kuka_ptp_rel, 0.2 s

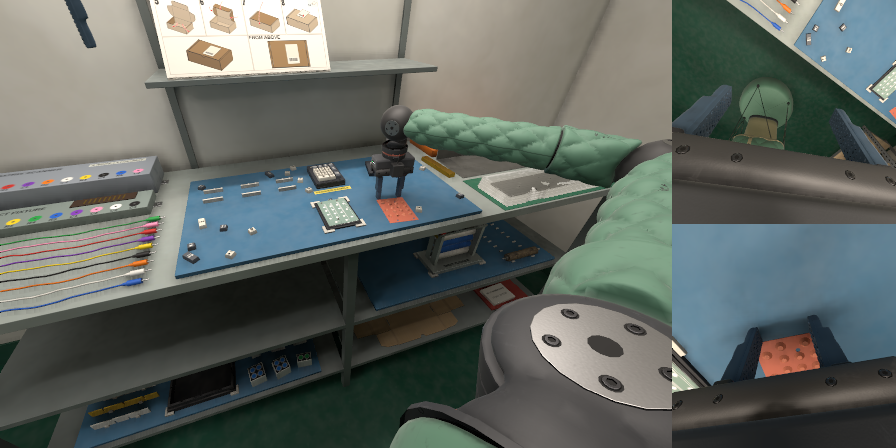R joints 76 90 -76 111 90 -90 48, 592 -648 24, 0 0 -100, -47 -88 0, 52. L joints 125 25 -88 97 -57 102 -104, 640 -27 436, 0 0 -100, 0 -100 0, 110. Torso joints 486. Base. Camera 126 -60 460, 62 -51 -60, -64 -77 0

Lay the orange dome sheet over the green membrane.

R: PTP_REL {A1 -0.45, A2 1.58, A3 0.13, A4 3.01, A5 -0.03, A6 0.57, A7 0.23}
